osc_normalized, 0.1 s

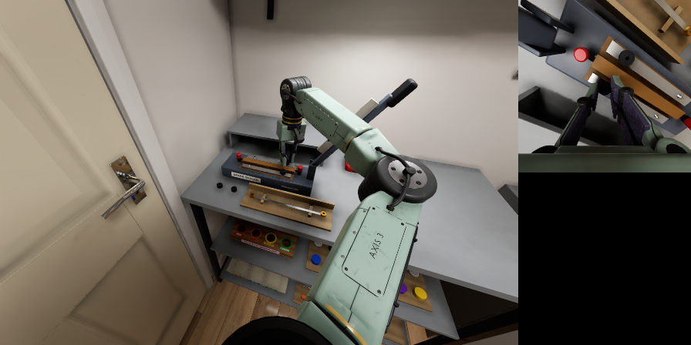R 823 40 92, 0 0 -100, -43 90 0, 20. Base. Head 13 40. Camera 239 18 507, 75 17 -64, 22 -98 0

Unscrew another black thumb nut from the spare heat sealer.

[0.000, 0.000, 0.000, 0.000, 0.000, 0.004, 0.42, 0.000, 0.000, 0.000, 0.000, 0.000]
